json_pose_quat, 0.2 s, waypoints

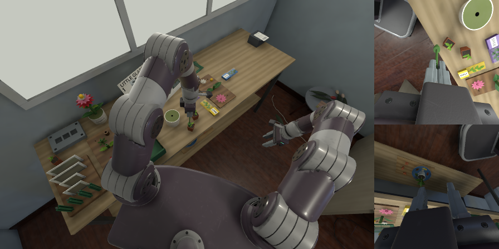R 483 -285 966, 0 34 -94, -100 -2 0, 40. L 461 140 1083, 0 0 -100, 96 28 0, 5. Base. Camera 3 22 1795, 48 14 -87, 28 -96 0
{"right": {"position": [0.483, -0.285, 0.966], "rotation": [0.124, -0.702, 0.690, 0.123], "gripper": 0.040}, "left": {"position": [0.461, 0.140, 1.083], "rotation": [0.000, 0.598, 0.801, -0.002], "gripper": 0.005}, "base": [0.000, 0.000, 0.000]}

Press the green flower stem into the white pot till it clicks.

{"right": {"position": [0.484, -0.287, 0.964], "rotation": [0.124, -0.702, 0.690, 0.124]}, "left": {"position": [0.462, 0.139, 1.082], "rotation": [-0.002, 0.598, 0.801, -0.002], "gripper": 0.000}, "base": [0.018, -0.021, 0.060]}
